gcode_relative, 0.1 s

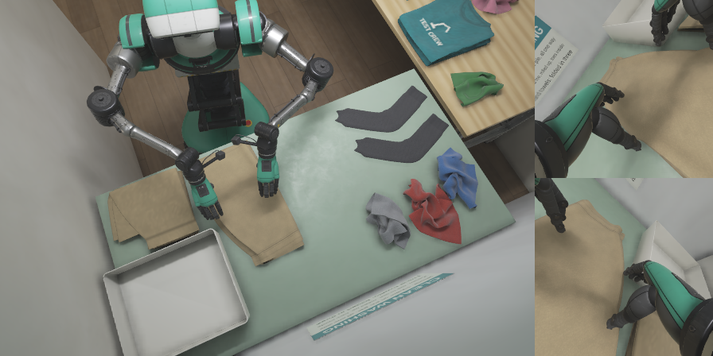R 680 -16 74, 0 0 -100, 97 25 0, 96, tips 15 -9 124, 21 102 125, 4 102 125, -12 103 122, -28 101 104. L 630 174 76, 0 0 -100, -99 14 0, 96, tips 15 8 124, 21 -102 125, 4 -102 125, -13 -103 122, -28 -98 105. Base. Camera 963 163 1206, -29 2 -96, 15 99 -2

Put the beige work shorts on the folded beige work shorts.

T1 G91 G1 X0.4 Y1.0 Z-7.9 A0.0 B0.1 C1.2 S96.0
T2 G91 G1 X1.3 Y0.0 Z-8.0 A0.0 B-0.2 C0.4 S95.3
